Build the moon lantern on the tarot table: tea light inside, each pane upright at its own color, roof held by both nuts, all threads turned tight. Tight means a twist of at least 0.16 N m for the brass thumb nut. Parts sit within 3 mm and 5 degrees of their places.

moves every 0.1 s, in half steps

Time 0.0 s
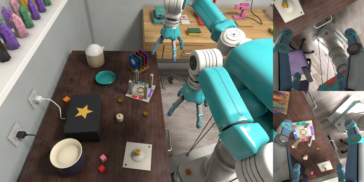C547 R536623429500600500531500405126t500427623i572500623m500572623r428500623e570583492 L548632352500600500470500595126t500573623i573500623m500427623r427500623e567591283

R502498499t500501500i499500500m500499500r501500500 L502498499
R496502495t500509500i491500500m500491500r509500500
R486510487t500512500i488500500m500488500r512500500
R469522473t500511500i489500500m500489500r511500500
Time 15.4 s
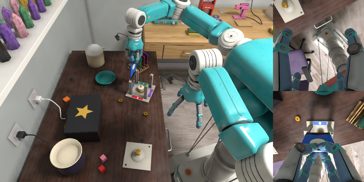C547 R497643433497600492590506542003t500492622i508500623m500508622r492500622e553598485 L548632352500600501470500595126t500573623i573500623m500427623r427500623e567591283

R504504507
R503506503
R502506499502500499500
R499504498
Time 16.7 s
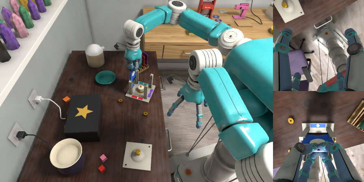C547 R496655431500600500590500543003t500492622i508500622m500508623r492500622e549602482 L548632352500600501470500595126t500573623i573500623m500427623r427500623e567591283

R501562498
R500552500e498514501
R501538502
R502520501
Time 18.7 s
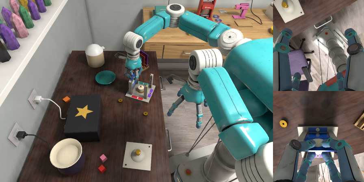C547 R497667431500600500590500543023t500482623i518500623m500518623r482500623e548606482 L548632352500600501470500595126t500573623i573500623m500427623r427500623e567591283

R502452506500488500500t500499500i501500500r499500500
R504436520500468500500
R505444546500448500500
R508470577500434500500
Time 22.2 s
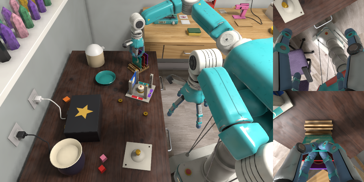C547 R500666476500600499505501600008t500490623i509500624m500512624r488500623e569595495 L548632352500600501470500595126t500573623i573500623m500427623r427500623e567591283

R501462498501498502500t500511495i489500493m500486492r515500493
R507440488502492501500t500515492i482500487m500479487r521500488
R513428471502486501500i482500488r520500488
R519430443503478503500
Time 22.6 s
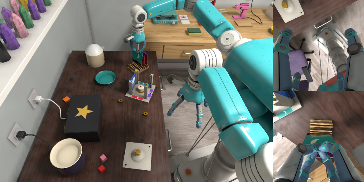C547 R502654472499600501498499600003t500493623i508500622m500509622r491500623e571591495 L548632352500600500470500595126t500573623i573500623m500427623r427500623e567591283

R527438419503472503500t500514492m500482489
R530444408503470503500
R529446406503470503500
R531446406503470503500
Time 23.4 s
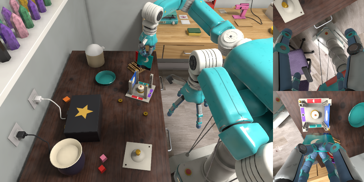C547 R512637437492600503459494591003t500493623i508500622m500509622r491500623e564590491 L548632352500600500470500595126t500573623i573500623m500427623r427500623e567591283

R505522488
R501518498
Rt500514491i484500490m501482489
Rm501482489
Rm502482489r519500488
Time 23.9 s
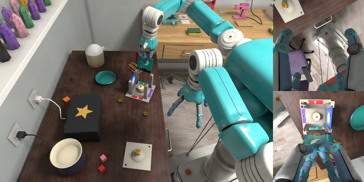C547 R512640437492600503458494591003t500493623i508500622m500509622r491500623e563591491 L548632352500600501470500595126t500573623i573500623m500427623r427500623e567591283

Rm502482489
Rm502482489
Rm502482489
R503496503t501515491m502482489
Rm502482489
Rm502482489
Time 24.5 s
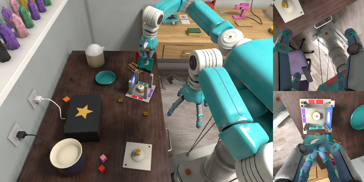C547 R512640437492600503458494591003t500493623i508500622m500509622r491500623e564591491 L548632352500600501470500595126t500573623i573500623m500427623r427500623e567591283

R500498500t501515490m502482489r520500487
Rt501515490m502482489
R500500500t501515490m503482489
R500504500498500501500t501515490m503482489
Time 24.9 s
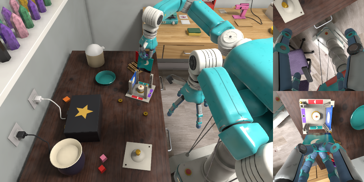C547 R512641437492600503458494591003t500493623i508500622m500509622r491500623e564591491 L548632352500600501470500595126t500573623i573500623m500427623r427500623e567591283

R500508500t501515491i485500491m503482490
R502508499t501515491m503482490
R504506499t501515490m503482489
R508504498t501515490m503482489
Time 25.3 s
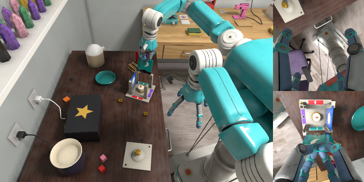C547 R512643437492600502458495591003t500493623i508500622m500509623r491500623e564592491 L548632352500600501470500595126t500573623i573500623m500427623r427500623e567591283

R508504498499500498500t501515490m503482489
R504506501t501515490m503482489
R501508502498500499500t501515490m503482489
Rt501515490m503482489
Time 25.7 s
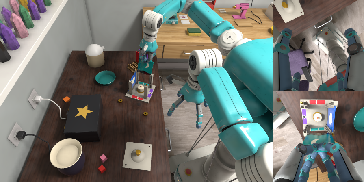C547 R513645437493600501458496591003t500493623i508500622m500509623r491500623e564592492 L548632352500600501470500595126t500573623i573500623m500427623r427500623e567591283

R500500500499500498500t501515490m504482489
R502498499t501515490m504482489
Rt501515490m504482489
Rt501515490m504482489
Rt501515490m504482489
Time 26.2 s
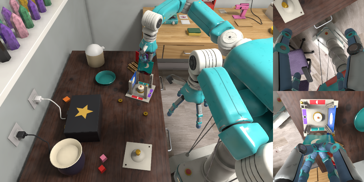C547 R513645437493600501458496591003t500493623i508500622m500509623r491500623e564592491 L548632352500600501470500595126t500573623i573500623m500427623r427500623e567591283

R500500500499500498500t501515490m504482489
R495510504498502494500t501516490m504482489
R489526505495502491500t501516490m504482489
R491544505495500491500t501516490m504482489
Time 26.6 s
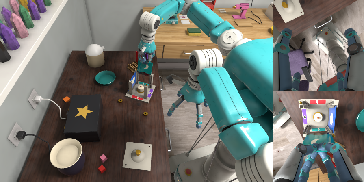C547 R512648437497600500459499591003t500493623i508500622m500509623r491500623e562594491 L548632352500600501470500595126t500573623i573500623m500427623r427500623e567591283

R495558504498500492500t501516490m504482489
R498564501t501516490m504482489
R498560501t501516490m504482489
R501548502t501516490m504482489
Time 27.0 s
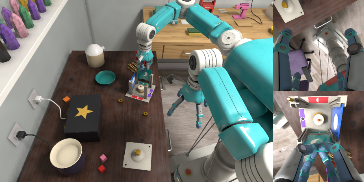C547 R511661437501600499459502591003t500493623i508500622m500509623r491500623e560599491 L548632352500600501470500595126t500573623i573500623m500427623r427500623e567591283

R502536501t501516490m504482489
R502520499t501516490m504482489
R502510499t501516490m504482489r519500488
Rt501516490m504482489
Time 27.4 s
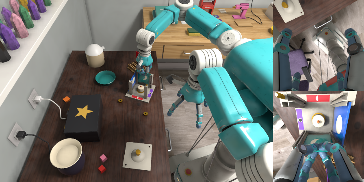C547 R511667437501600499459501591003t500493623i508500622m500509623r491500623e560601491 L548632352500600501470500595126t500573623i573500623m500427623r427500623e567591283

Rt502516490m505482489
Rt502516490m505482489
Rt502516490m505482489
Rt501511494i490500495m503488494r513500493
Rt500503499i498500499m501497499r503500499
Rt500499500i501500500m500501500r499500500
Rt500498500i502500500m500502500r498500500
Rt500497499i503500499m500503499r497500499
Rt500494499i505500499m500505499r495500499
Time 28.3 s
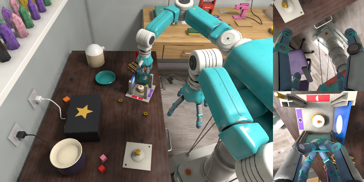C547 R511667437501600499459501591009t500490623i510500622m500512623r488500623e560601491 L548632352500600501470500595126t500573623i573500623m500427623r427500623e567591283

Rt500490500i509500501m500508500r492500500
R500498500t500492500i509500501
Rt500496500i504500501m500503501r497500501
hold
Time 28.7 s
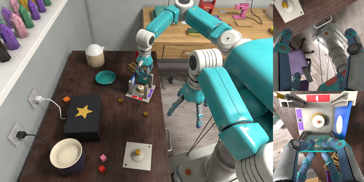C547 R511667437501600499459501591023t500482623i518500623m500518623r481500623e560601491 L548632352500600501470500595126t500573623i573500623m500427623r427500623e567591283

R502492501t500501500
R502480501
R501464504t500499500i501500500m500501500
R500454515500508500500t500499500
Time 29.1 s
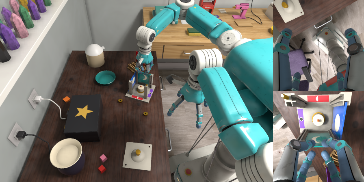C547 R511662438501600499459501591023t500482623i518500623m500518623r482500623e560600491 L548632352500600501470500595126t500573623i573500623m500427623r427500623e567591283

R497454534501516502500r499500500
R494468564501522502500
R492482588500526500500
R490490601500528500500
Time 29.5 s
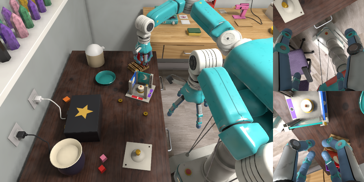C547 R509657453500600499475501597024t500481623i519500623m500519623r481500623e567593494 L548632352500600501470500595126t500573623i573500623m500427623r427500623e567591283

R490490603500528500500
R488490603502530499500
R489494599502528499500
R490502582500526500500
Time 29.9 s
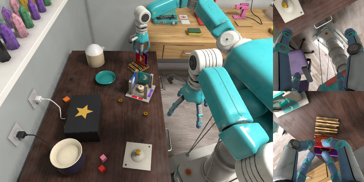C547 R506656474500600499496501600024t500481623i519500623m500519624r481500623e574588495 L548632352500600501470500595126t500573623i573500623m500427623r427500623e567591283

R493508562501522502500
R498518536502514501500
R500520515
R501514502500502500500
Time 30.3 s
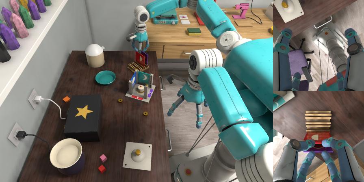C547 R505660481499600500505500600024t500481623i519500623m500519624r481500623e575588496 L548632352500600501470500595126t500573623i573500623m500427623r427500623e567591283

hold
hold
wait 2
R502506501
R502516501
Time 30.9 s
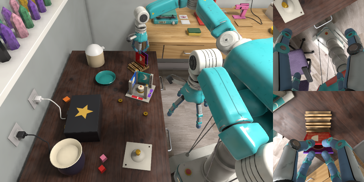C547 R505661481499600500505500600024t500481623i519500623m500519624r481500623e575588496 L548632352500600501470500595126t500573623i573500623m500427623r427500623e567591283

R502526499
R500526500t500504500i496500500m500495500r505500500
R502518499i495500500m500494500r506500500
R502510499t500504500i495500500
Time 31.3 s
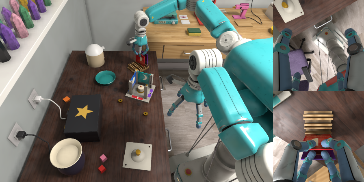C547 R506666481499600500505500600019t500484623i516500623m500516624r484500624e574590496 L548632352500600501470500595126t500573623i573500623m500427623r427500623e567591283

Rt500504500i495500500m500494499r506500499
Rt500504500i495500500m500494499r506500499
Rt500504500i495500500m500494500r506500500
Rt500504500i494500500m500495500r505500500
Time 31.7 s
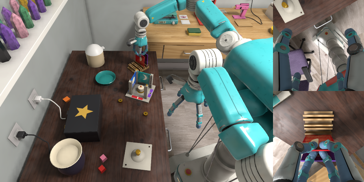C547 R506667480499600500505500600009t500488623i512500624m500510623r490500623e574590496 L548632352500600501470500595126t500573623i573500623m500427623r427500623e567591283

Rt500501500i498500499m500499499r501500499
Rt500505497i491500495m500491495r508500495
R501496502t500510494i484500490m500484490r515500490
R501482502t500513492i480500487m500480487r519500487
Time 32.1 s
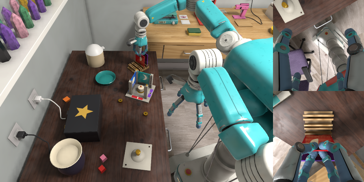C547 R506667481499600500505500600005t500490622i509500623m500508623r492500622e574590496 L548632352500600501470500595126t500573623i573500623m500427623r427500623e567591283

R502464499m500482488r518500489
R501438496500496500500t500511493i482500488
R501418487500492500500
R501410468502486501500t500510494
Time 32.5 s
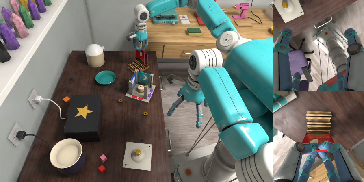C547 R505655480499600500503500600003t500491622i509500622m500508622r492500622e576587495 L548632352500600500470500595126t500573623i573500623m500427623r427500623e567591283

R503414447502482501500i483500489
R502432427502480501500
R499452411502480501500
R498466401503482503500
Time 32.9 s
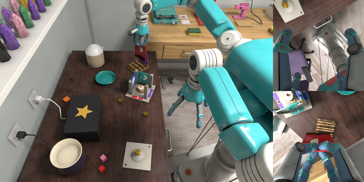C547 R505641465498600502488498599003t500491622i509500622m500508622r492500622e573587494 L548632352500600500470500595126t500573623i573500623m500427623r427500623e567591283

R500472398501484504500e451520483
R500474400501484502500e446522478
R500472398501482502500
R500474398501482502500
